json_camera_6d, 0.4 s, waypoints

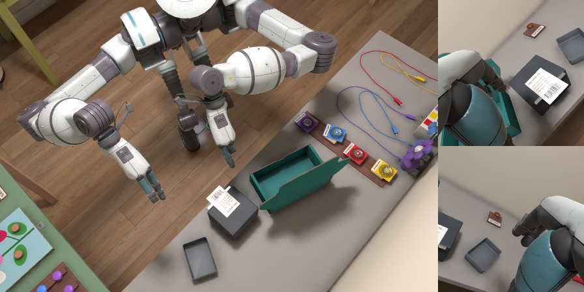R -216 106 1170, 17 55 81, 59 61 -54, 118, tips 21 -14 152, 29 129 154, 6 120 154. L 10 3 1284, 6 44 90, -46 -79 41, 86, tips 22 14 152, 22 -129 153, 8 -55 93. Base. Camera 2274, -6 -44 -90
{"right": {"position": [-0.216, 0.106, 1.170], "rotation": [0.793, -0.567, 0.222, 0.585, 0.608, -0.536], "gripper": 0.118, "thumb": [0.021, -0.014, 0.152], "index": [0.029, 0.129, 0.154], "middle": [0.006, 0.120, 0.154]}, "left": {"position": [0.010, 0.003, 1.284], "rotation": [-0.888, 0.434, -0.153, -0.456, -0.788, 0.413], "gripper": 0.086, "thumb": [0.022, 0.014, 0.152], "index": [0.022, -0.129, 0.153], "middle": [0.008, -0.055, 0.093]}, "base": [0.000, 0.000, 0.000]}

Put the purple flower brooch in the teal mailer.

{"right": {"position": [-0.216, 0.106, 1.170], "rotation": [0.793, -0.567, 0.222, 0.585, 0.609, -0.536], "gripper": 0.086, "thumb": [0.021, -0.014, 0.152], "index": [0.022, 0.129, 0.153], "middle": [0.009, 0.054, 0.094]}, "left": {"position": [0.010, 0.003, 1.283], "rotation": [-0.888, 0.434, -0.153, -0.456, -0.788, 0.413], "gripper": 0.086, "thumb": [0.021, 0.014, 0.152], "index": [0.022, -0.130, 0.153], "middle": [0.008, -0.055, 0.093]}, "base": [0.000, 0.000, 0.000]}
